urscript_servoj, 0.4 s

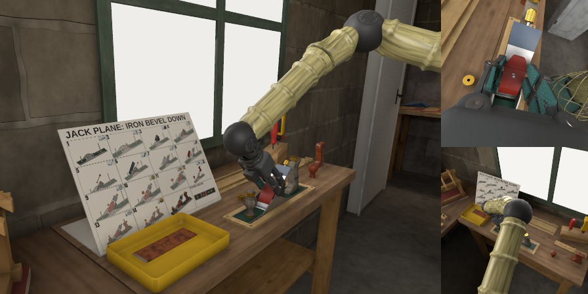R joints 111 18 37 82 -69 -95 -14, 777 -270 77, -36 -61 -70, -86 50 0, 44. Torso joints 679. Base. Camera 773 658 426, 17 -95 -26, -98 -18 3
servoj([1.9415, 0.3206, 0.6472, 1.4267, -1.2048, -1.6654, -0.2523])
rq_move(156)
set_torso([0.679])
set_base([0.000, 0.000, 0.0000])

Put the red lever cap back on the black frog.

servoj([1.9403, 0.3259, 0.6401, 1.4341, -1.2084, -1.6557, -0.2504])
rq_move(178)
set_base([0.000, 0.000, 0.0001])
